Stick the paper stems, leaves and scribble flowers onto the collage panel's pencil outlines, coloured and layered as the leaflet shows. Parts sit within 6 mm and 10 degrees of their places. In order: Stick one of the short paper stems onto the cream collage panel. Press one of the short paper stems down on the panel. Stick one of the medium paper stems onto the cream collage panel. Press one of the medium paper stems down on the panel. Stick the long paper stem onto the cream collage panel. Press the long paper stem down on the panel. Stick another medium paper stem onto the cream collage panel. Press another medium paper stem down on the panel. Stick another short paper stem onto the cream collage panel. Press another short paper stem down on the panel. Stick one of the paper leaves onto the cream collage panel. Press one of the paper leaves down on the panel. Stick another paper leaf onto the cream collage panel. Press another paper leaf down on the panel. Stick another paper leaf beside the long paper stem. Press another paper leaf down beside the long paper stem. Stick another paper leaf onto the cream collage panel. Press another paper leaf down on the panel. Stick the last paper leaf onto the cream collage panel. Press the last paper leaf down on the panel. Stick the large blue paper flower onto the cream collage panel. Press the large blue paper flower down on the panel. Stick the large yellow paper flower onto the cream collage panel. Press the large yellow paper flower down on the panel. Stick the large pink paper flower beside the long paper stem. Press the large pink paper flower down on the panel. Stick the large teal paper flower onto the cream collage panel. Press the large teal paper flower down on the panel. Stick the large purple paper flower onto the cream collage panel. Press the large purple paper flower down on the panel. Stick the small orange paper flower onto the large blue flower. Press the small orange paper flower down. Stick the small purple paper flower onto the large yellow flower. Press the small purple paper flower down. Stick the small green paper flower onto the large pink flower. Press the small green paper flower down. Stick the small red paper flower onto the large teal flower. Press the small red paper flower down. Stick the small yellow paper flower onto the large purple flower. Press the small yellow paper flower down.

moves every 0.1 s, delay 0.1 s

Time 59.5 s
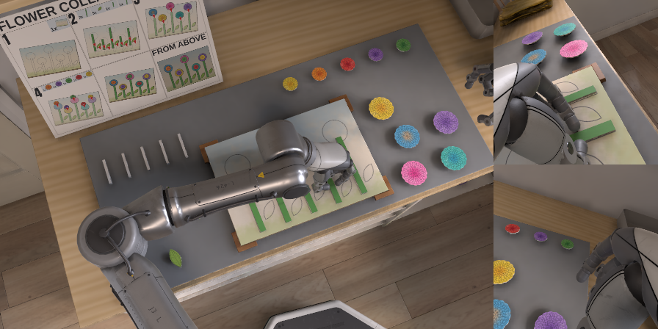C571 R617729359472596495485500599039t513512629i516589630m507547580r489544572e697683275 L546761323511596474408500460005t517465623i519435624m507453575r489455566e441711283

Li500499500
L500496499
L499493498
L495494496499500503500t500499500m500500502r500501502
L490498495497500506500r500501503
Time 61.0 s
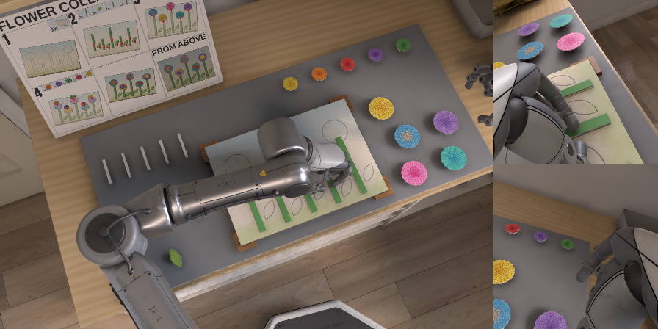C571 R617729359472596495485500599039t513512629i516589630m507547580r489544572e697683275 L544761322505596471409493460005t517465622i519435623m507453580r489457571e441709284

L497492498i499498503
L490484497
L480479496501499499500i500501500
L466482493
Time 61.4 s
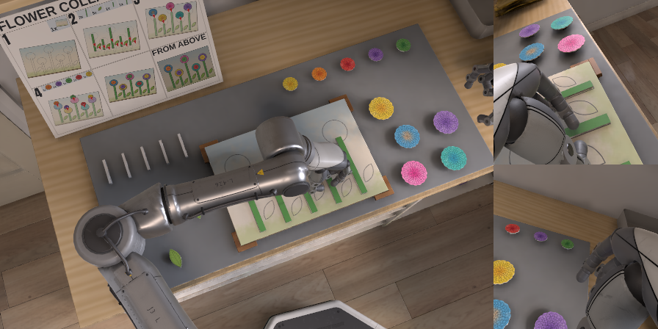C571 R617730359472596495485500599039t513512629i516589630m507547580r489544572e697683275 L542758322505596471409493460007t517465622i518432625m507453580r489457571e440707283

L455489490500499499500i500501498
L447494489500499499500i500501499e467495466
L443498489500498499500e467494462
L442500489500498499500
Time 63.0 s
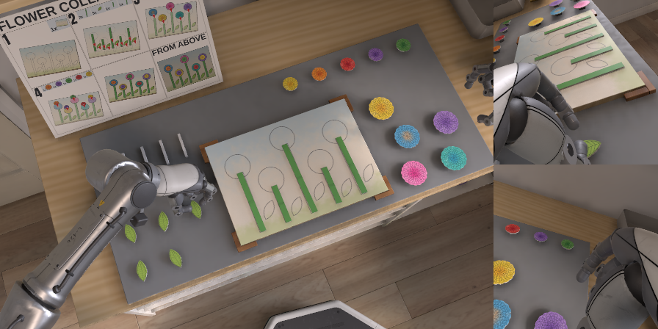C571 R617729359472596495485500599039t513512629i516589630m507547580r489544572e697683275 L471756310513596475412500453006t517465622i518433624m507453580r489457571e407701234

hold
L500505498500499500500t500503500i500497500
L500510497i500496500
L500513497500499499500
L500512498500499500500t500502500
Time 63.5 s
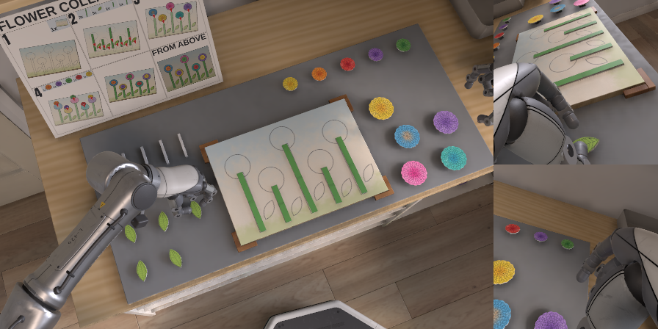C571 R617729359472596495485500599039t513512629i516589630m507547580r489544572e697683275 L471758310513596475412500452009t517467622i518431624m507453580r489457571e407701233

L500509498500499500500
L500506499
hold
L500500499
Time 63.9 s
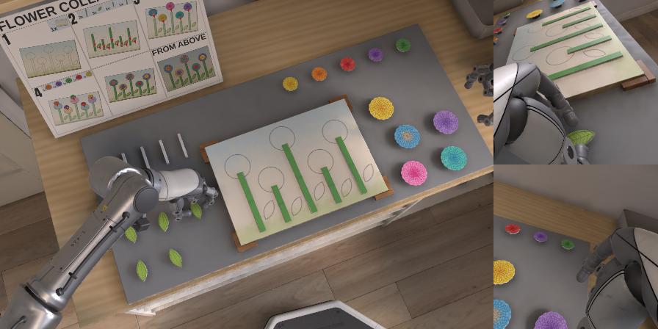C571 R617729359472596495485500599039t513512629i516589630m507547580r489544572e697683275 L471762310514596475413500452012t517469622i518429624m507453580r489457571e406703233

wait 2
Lt500499500i500502499
Lt501496500i500506499
Li500505500
Lt500496500i500504500
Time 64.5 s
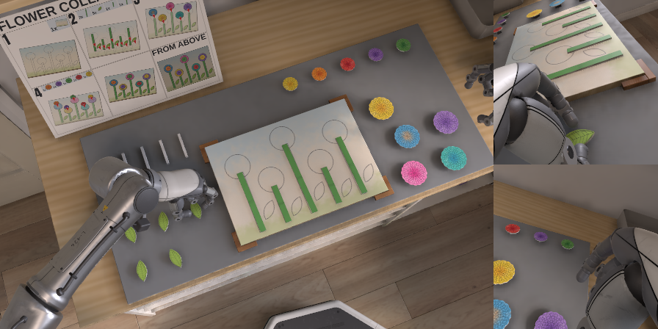C571 R617729359472596495485500599039t513512629i516589630m507547580r489544572e697683275 L471762310514596475413500452010t517468622i518431623m507453580r489457571e406703233

Lt501496500i501505500
Lt500501500i501505500
Lt500499500i500501500
Lt500498499i500502498m500500499r500500499
Li500501498m500500498r500500498
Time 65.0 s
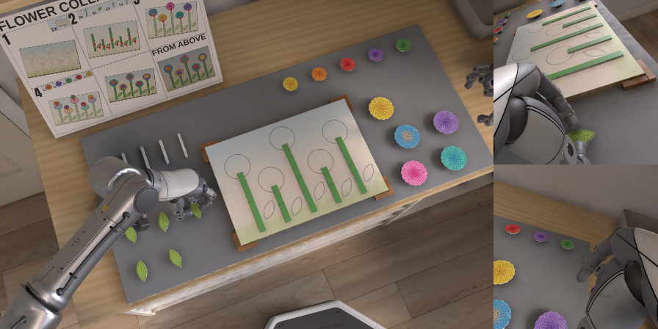C571 R617729359472596495485500599039t513512629i516589630m507547580r489544572e697683275 L471762310514596475413500452006t517466622i519435625m507453580r489457571e406703233

L500496499t500496499i500502499m500500497r500500497
L500493499
Lm500500498
hold
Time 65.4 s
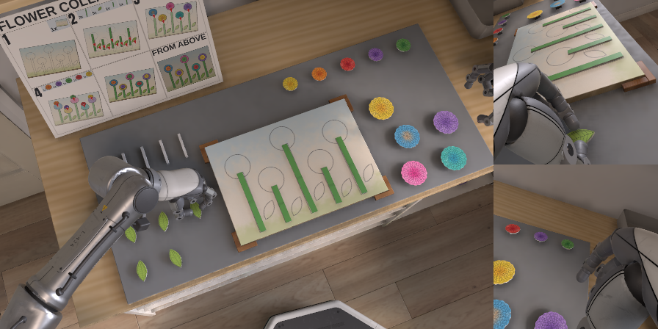C571 R617729359472596495485500599039t513512629i516589630m507547580r489544572e697683275 L471761310514596475413500452005t517465622i518434624m507453577r489456568e406703233

L500499499
hold
L500498499
L502492499500502500500t500498500
L506486500500505500500
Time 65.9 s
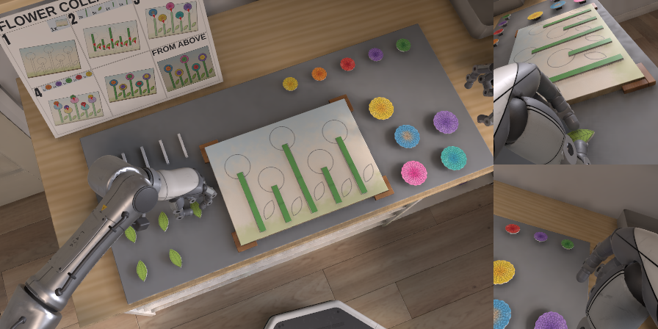C571 R617729359472596495485500599039t513512629i516589630m507547580r489544572e697683275 L471760310514596475412500452005t517465622i518434624m507453576r489457568e406703233

L519483504500508500500m500500501
L534485508500510500500r500500501
L547490510500511500500e515504540
L555494511500511500500m500500501
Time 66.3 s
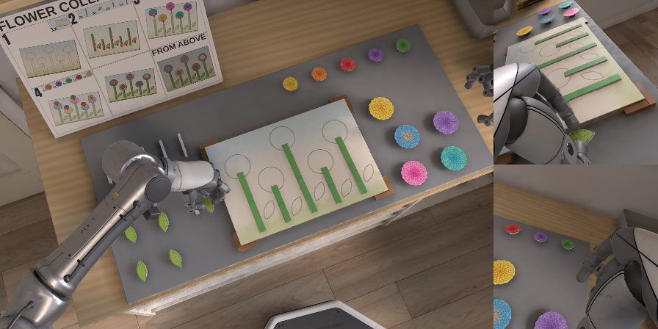C571 R617729359472596495485500599039t513512629i516589630m507547580r489544572e697683275 L481755312511596474407500462005t517465623i518435624m507453577r489457568e409703240

L558497512500511500500
L559499512500511500500
L558499512501511500500e532507549
L558499511501511499500e535506547
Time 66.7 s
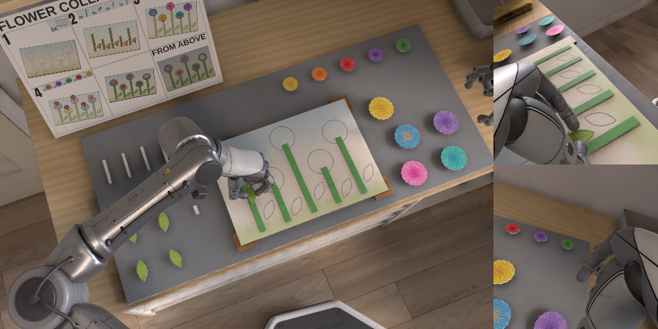C571 R617729359472596495485500599039t513512629i516589630m507547580r489544572e697683275 L504754317506596471403499477005t517465623i518435624m507453577r489457569e418706259

L558499511501511499500e538506545
L558499512501511499500e544506545
L558498512501511500500
L557499511501511500500
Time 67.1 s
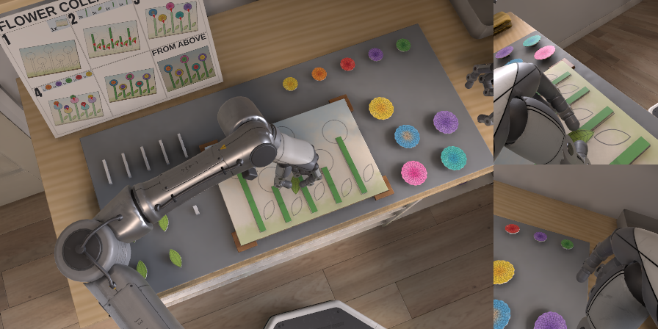C571 R617729359472596495485500599039t513512629i516589630m507547580r489544572e697683275 L528754322501596471400500494005t517465623i518435624m507453577r489457569e434707278

L557499511501511499500
L557500511501511499500
L554502511501511499500e558503529
L549504510501511500500e557501524
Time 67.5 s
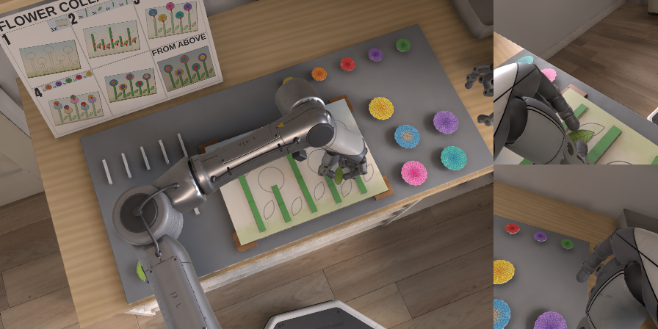C571 R617729359472596495485500599039t513512629i516589630m507547580r489544572e697683275 L552754327497596471400500510005t517465623i518435624m507453577r489457569e456710293

L539509507501511500500e549505517
L528514505501511499500e540510511
L514514502501508499500e525509506
L505512500501505500500
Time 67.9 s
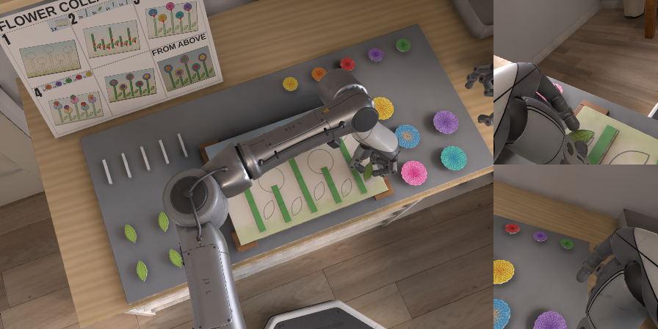C571 R617729359472596495485500599039t513512629i516589630m507547580r489544572e697683275 L567758330493596472403500526005t517465623i518435624m507453577r489457569e476711300

L500508499501503500500
L499504499
hold
L499500499
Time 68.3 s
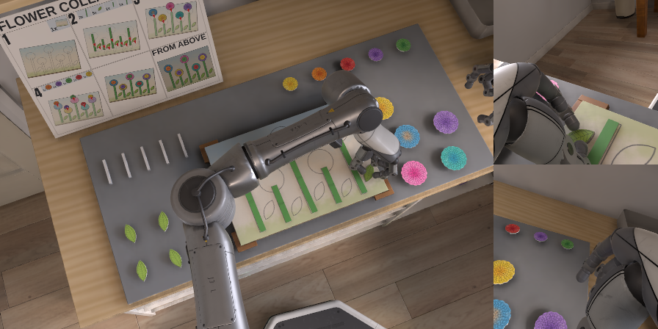C571 R617729359472596495485500599039t513512629i516589630m507547580r489544572e697683275 L567761330492596473404500529005t517465623i518435624m507453577r489457569e479713301

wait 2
Lt500499500i500501500
Lt500501500i500501500
Li500499500
hold
Lt500502500i500498500
Li500498500
Lt499504500i499497500
Li499497500
L499497499t499504500i499497500
L499494499
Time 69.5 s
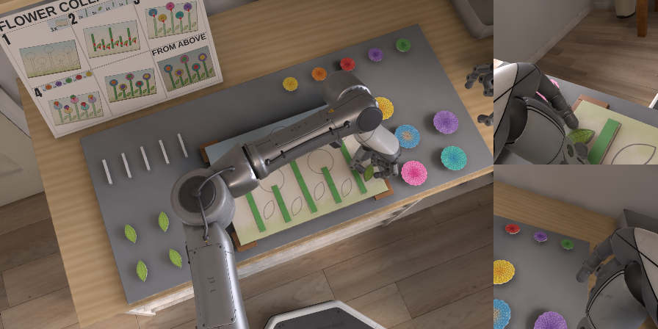C571 R617729359472596495485500599039t513512629i516589630m507547580r489544572e697683275 L567762330492596473404500529009t517468622i518432624m507453577r489457569e479713301

L497493500501500503500t500501500i500500501
L492495501502500509500t500498500i500501500m500500502r500500501
L491499502503500510500r500500502
L495502501i500501499m500500502r500500502
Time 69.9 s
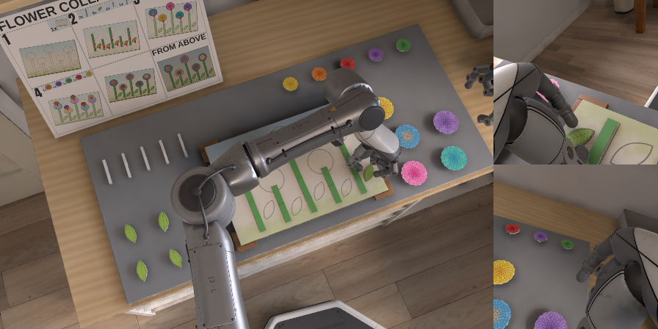C571 R617729359472596495485500599039t513512629i516589630m507547580r489544572e697683275 L566760331486596474404494529012t516470623i518430624m507453578r489457569e480711301

L498504499
L499505499t500499500r500500501
L499504499
hold
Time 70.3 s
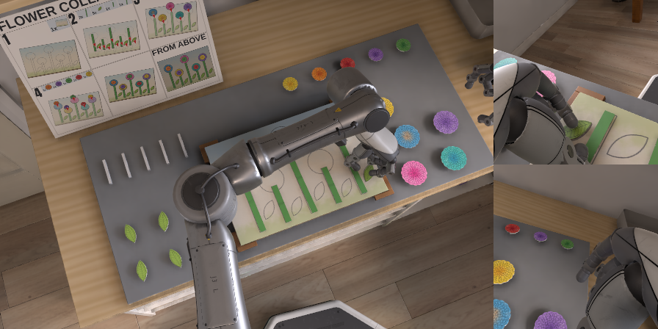C571 R617729359472596495485500599039t513512629i516589630m507547580r489544572e697683275 L564761331482595476405489529009t517468623i518432622m507453579r489457571e481710301

L498503499i500499502
hold
Li499498503
L498500499
L498495499
L493488497500499501500i499497503
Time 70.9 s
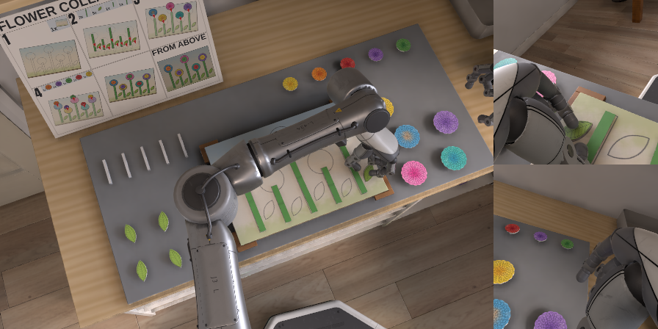C571 R617729359472596495485500599039t513512629i516589630m507547580r489544572e697683275 L565761331482595476405490529008t517467623i518433623m507453579r489457571e481710301

L485481495500497500500
L473480492500495499500i500500499m500500501e471490493
L460485489500494498500i500501498e456491487
L451491486500493498500
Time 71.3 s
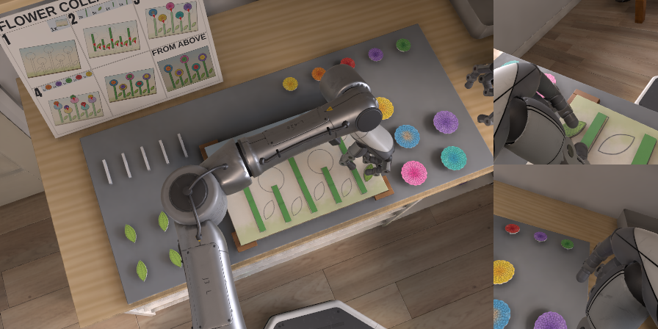C571 R617729359472596495485500599039t513512629i516589630m507547580r489544572e697683275 L559755330483595475404489525010t517467623i518430625m507453580r489457571e474706300

L448497486499493499500
L447499486499493499500i500501500
L447499485499494499500
L447499485499494499500e454500470
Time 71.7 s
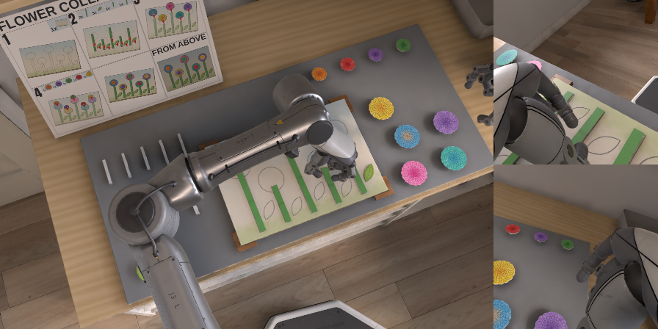C571 R617729359472596495485500599039t513512629i516589630m507547580r489544572e697683275 L539753325487596474402491516009t517467623i518431624m507453580r489457571e452706291

L447500485499494499500e457499468
L446500486499493499500e460499466
L446500486499493499500e461500464
L447500486499493498500e465498463
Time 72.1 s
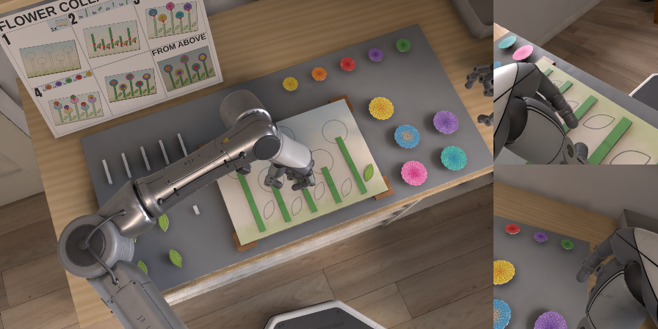C571 R617729359472596495485500599039t513512629i516589630m507547580r489544572e697683275 L518753319492596473400493507009t517467623i518431624m507453580r489457571e434705278

L447500485500494499500
L447499485500494499500
L447499486499494499500
L447500486499493499500
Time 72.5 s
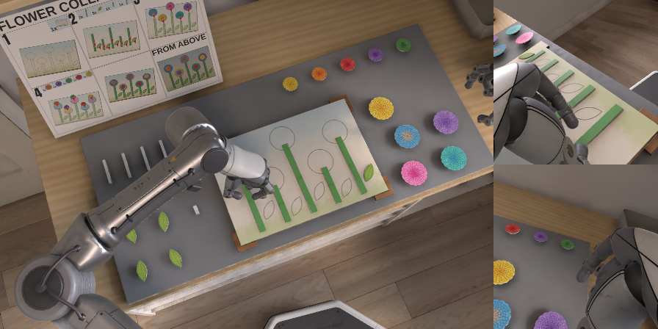C571 R617729359472596495485500599039t513512629i516589630m507547580r489544572e697683275 L496753314497596473400496497009t517467623i518431624m507453580r489457571e420704261

L447500486499493499500
L447500485500494499500e483492463
L447500485500494499500
L450501486499494499500
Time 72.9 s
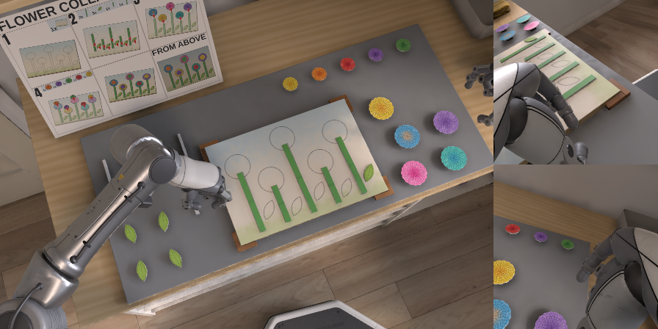C571 R617729359472596495485500599039t513512629i516589630m507547580r489544572e697683275 L475753309501596473401498488009t517467623i518431624m507453580r489457571e411702245

L455502487499493499500
L465504490500494499500
L477507494500496500500
L489507497499498500500
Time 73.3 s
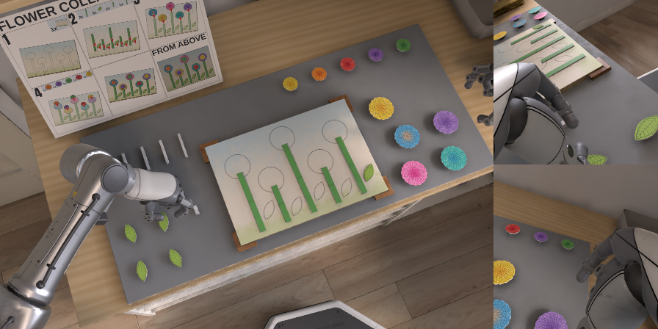C571 R617729359472596495485500599039t513512629i516589630m507547580r489544572e697683275 L457754304506596473402500478009t517467623i518431624m507453580r489457571e406700232

hold
L500500499500499500500
hold
hold
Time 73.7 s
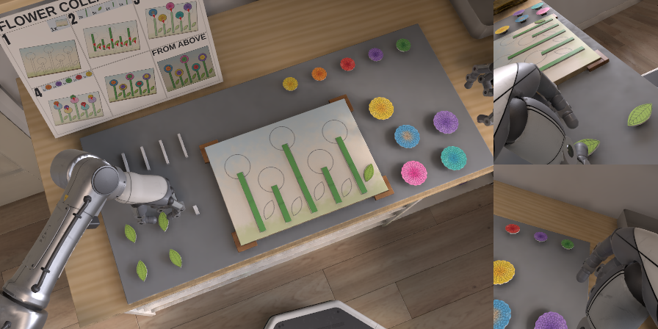C571 R617729359472596495485500599039t513512629i516589630m507547580r489544572e697683275 L454756304507596472403500476009t517467623i518431624m507453580r489457571e406701231

L500504498t500501500i500498500
L500509498
L500512498500499500500i500499500
L500512498
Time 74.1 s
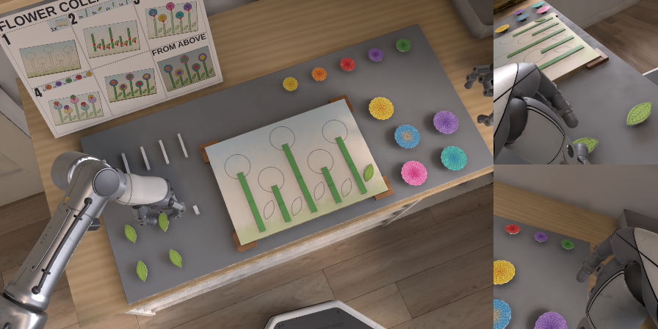C571 R617729359472596495485500599039t513512629i516589630m507547580r489544572e697683275 L454758303507596472403500476010t517468623i518430624m507453580r489457571e406701230

L500509499501499500500
L501506499
hold
hold
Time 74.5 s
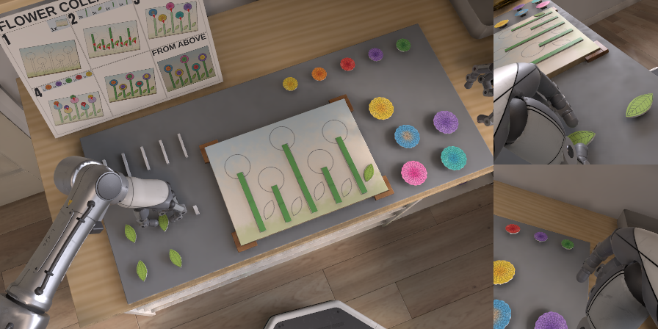C571 R617729359472596495485500599039t513512629i516589630m507547580r489544572e697683275 L454762303507596473403500475011t517468623i518430624m507453580r489457571e406703230

hold
Lt500496500i500504500
Lt501494500i501505500
Li501505500
Lt500499500i500506500
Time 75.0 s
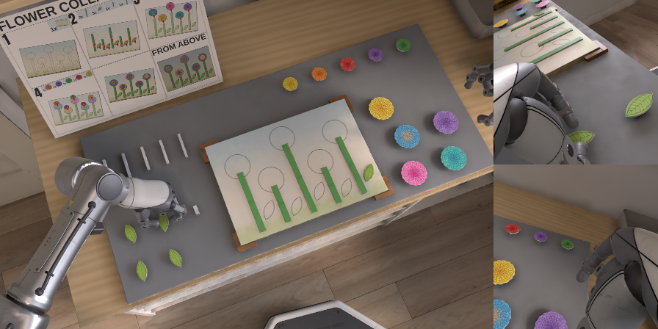C571 R617729359472596495485500599039t513512629i516589630m507547580r489544572e697683275 L454762303507596473403500475007t517466623i518433624m507453580r489457571e406703230

Lt500500499i500505500
Lt501497499i500501499
Lt501495498i501502498m500500498r500500499
Lt501494499m500500497r500500498
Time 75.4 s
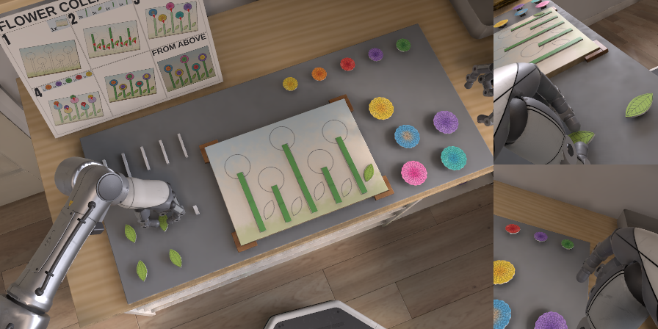C571 R617729359472596495485500599039t513512629i516589630m507547580r489544572e697683275 L454762303507596473403500475006t517466623i519436625m507453580r489457571e406703230

L499498499r500500497
L500494499t500496499m500500498e501494504
L500493499e501494504
Le501497502
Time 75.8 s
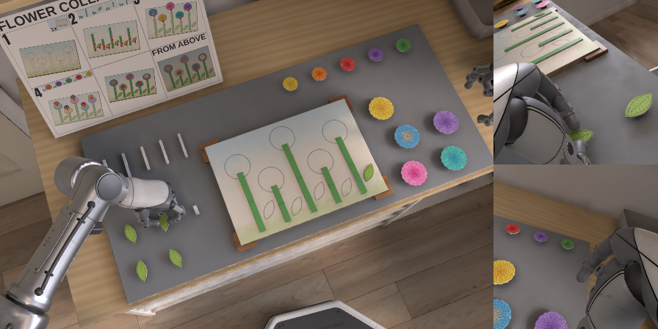C571 R617729359472596495485500599039t513512629i516589630m507547580r489544572e697683275 L454762303507596473403500475005t517465623i519434624m507453577r489457569e406702230

Re500500502
Le500503502
hold
hold
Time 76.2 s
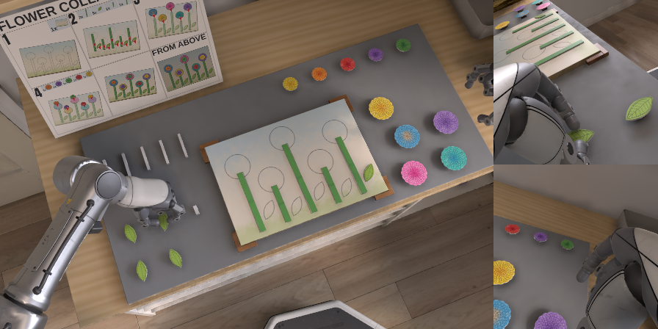C571 R617729359472596496485500599039t513512629i516589630m507547580r489544572e697683275 L454760303507596473403500475005t517465623i519434624m507453577r489457568e406701230

hold
L502492500500501500500t500497499m500500499r500499499
L506485500500503500500
L520482503500505501500i500503499
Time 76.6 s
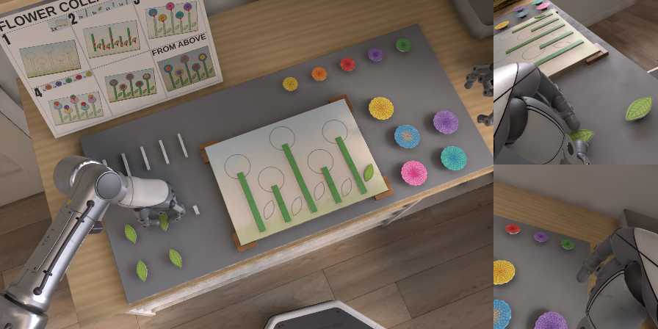C571 R617729359472596495485500599039t513512629i516589630m507547580r489544572e697683275 L454760303507596473403500475005t517465623i519434624m507453577r489456568e406701230

L534485506500506500500m500500501r500500501
L545490508500507500500t500498499
L550495509500507500500e511506533
L553498509500506500500e513507536
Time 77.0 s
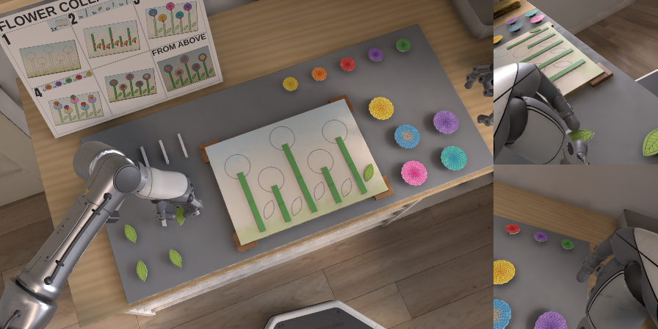C571 R617729359472596495485500599039t513512629i516589630m507547580r489544572e697683275 L466754305505596472401500483005t517465623i519434624m507453577r489456568e408702237

L553498509500506499500e515508538
L553499509500507499500e518508540
L553500509500507500500e520508541
L553499510501506500500e523506540
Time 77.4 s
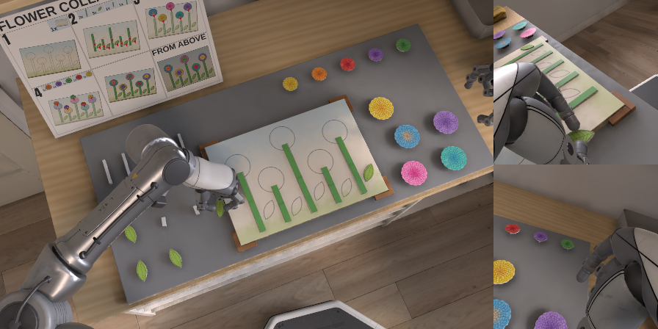C571 R617730359472596495485500599039t513512629i516589630m507547580r489544572e697683275 L487754309502596471400500493005t517465623i519435624m507453577r489456568e414704252

L552499509501506499500m500500501
L552499509501507499500r500501501
L552499509501507499500
L552499508500506500500e534504537
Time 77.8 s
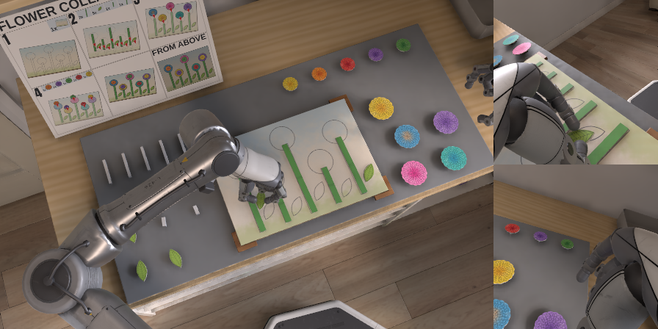C571 R617729359472596495485500599039t513512629i516589630m507547580r489544572e697684275 L509754313499596471400499502005t517465623i519435624m507453578r489456569e425707268

L552499509500506500500e537502536
L553499509501507499500e541503535
L552500509501507499500e543503533
L551501509501506499500
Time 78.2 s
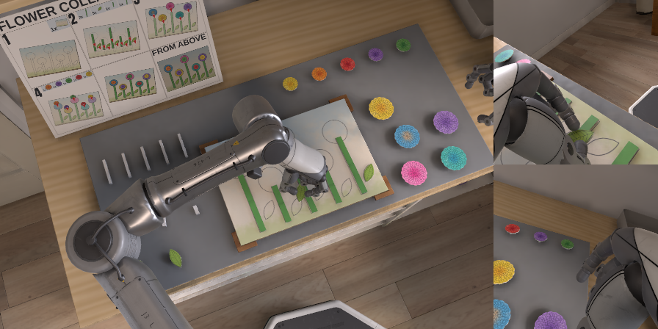C571 R617729359472596495485500599039t513512629i516589630m507547580r489544572e697683275 L531754317496596471401499512005t517465623i519435624m507453578r489457569e440708283

L548505508501506499500
L539509506501506499500
L528513504501506500500
L514514502501505500500
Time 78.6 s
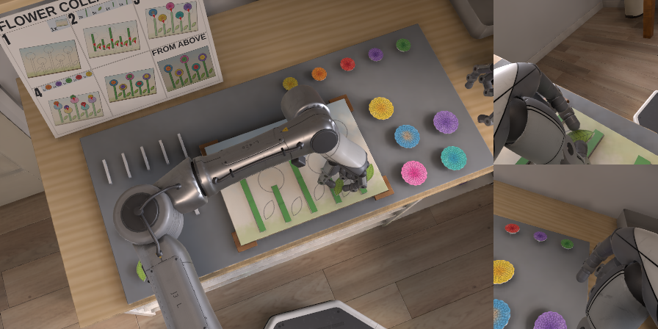C571 R617729359472596495485500599039t513512629i516589630m507547580r489544572e697683275 L550756321493596472402500521005t517465623i519435624m507453578r489457569e458710294

L505512500501504499500
L500508499
L499504499
hold
